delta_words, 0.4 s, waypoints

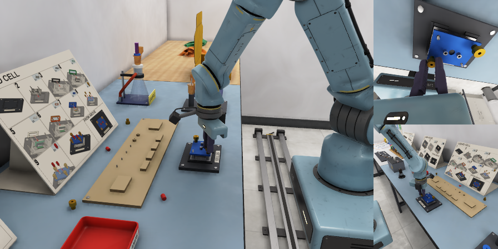R 61 401 778, -1 100 0, -33 -1 95, 15. Base. Camera 459, 0 40 92, 100 -1 0

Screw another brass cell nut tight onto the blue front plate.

R right 5 down 1 near 2 cw 51 close 10 B500500500
